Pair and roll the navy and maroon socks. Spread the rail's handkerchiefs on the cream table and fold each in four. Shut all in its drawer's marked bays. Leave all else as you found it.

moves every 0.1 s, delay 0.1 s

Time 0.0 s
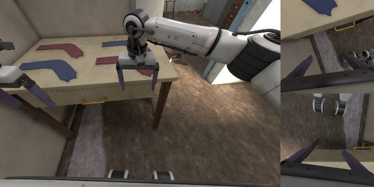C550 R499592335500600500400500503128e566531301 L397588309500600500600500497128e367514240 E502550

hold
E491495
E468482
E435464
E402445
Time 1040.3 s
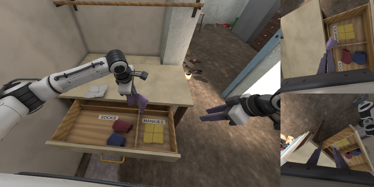C549 R579612313473590534423501436050e631567225 L496611345517594529490531406003e415561300 E506549

L538512496
L535514496
L530516497
L525517498
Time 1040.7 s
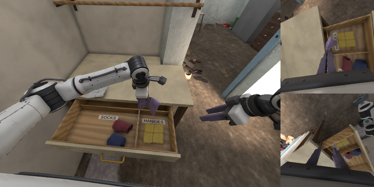C549 R579612313473590534423501436050e631567225 L513616343517594529490530405003e430564302 E506549

L518517499
L512517499
L509519499
L507521499
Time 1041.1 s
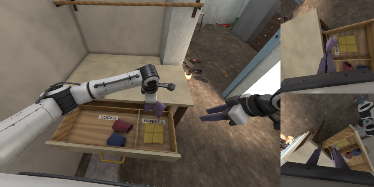C549 R579612313473590534423501436050e631567225 L521623342517594529490531405003e438567302 E506549

L504522500
L502520500
L501511500
L501504499
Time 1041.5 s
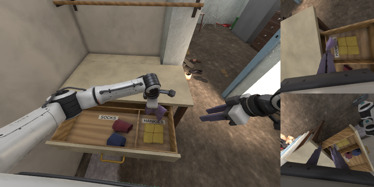C549 R579612313473590534423501436050e631567224 L524633342517594529490531405003e441571300 E506549

L500500500
hold
hold
hold
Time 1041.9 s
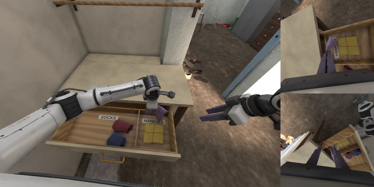C549 R579612313473590534423501436050e631567225 L524634342517594529490531405003e441571299 E506549

hold
hold
hold
hold
hold
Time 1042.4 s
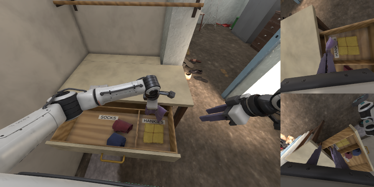C549 R579612313473590534423501436050e631567225 L524633342517594529490531405003e440571300 E506549

L503503500
L505506501
L506507502501500500500
L506508503
L506509503501500500500
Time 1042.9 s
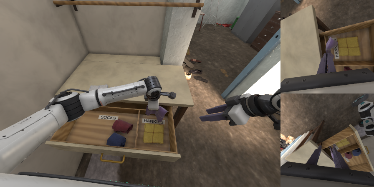C549 R579612313473590534423501436050e631567225 L525636343517594529490531406003e442572299 E506549

L506509504501500500500
L506510506501500500500
L507510507502500500500
L505510506
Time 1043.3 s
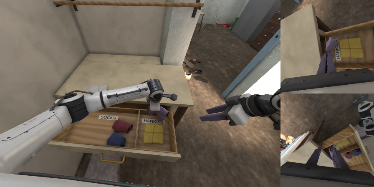C549 R579612313473590534423501436050e631567225 L528640345517594531490533406003e446573298 E506549

L503510503
L500510495e499502499
L497509489
L494507487
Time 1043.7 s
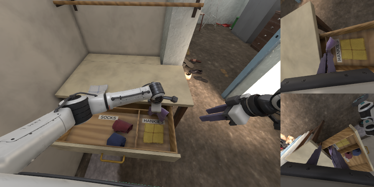C549 R579612313473590534423501436050e631567224 L530644345517593532490534406003e448574297 E506549

L493507486
L493508486
L493508486
L492509486499500500500
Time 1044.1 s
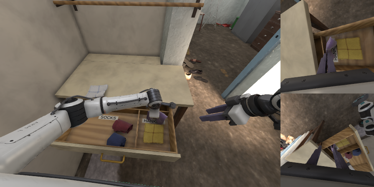C549 R579612313473590534423501436050e631567225 L527648339517593532490534406003e444577296 E506549

L493510485
L495510486499500500500
L496510486498500500500
L496511486
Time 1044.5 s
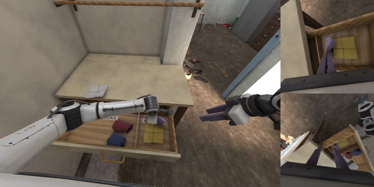C549 R579612313473590534423501436050e631567225 L524651334517593531490533406003e440580294 E506549

L497511485499500501500
L497512486498500501500
L498512487
L498512487498500500500
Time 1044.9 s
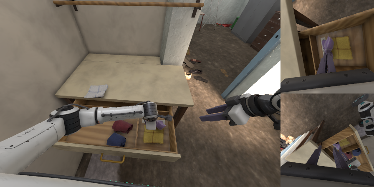C549 R579612313473590534423501436050e631567225 L522657327517594529490531405003e438583292 E506549

L498512487
L498512489499500500500
L499512489498500500500
L499512489497500500500
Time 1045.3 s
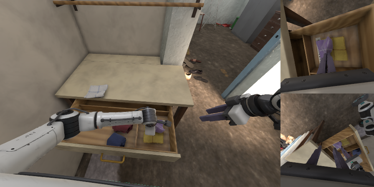C549 R579612313473590534423501436050e631567225 L522662321517595527490529405003e437585290 E506549

L499512489497500500500
L499512490497500501500
L499511491
L499510492498500500500
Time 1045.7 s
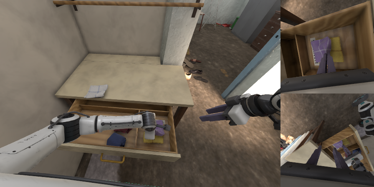C549 R579612313473590534423501436050e631567225 L521667317516596523490525404003e438588288 E506549

L499510492497500500500
L499510493497500500500
L500509493497500500500
L500508494497500500500
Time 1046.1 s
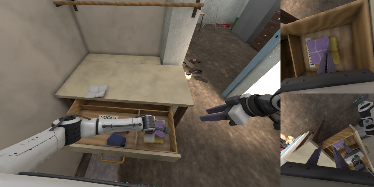C549 R579612313473590534423501436050e631567225 L521672313516597519490521403003e438589286 E506549

L500506495497500500500
L500504497
hold
hold
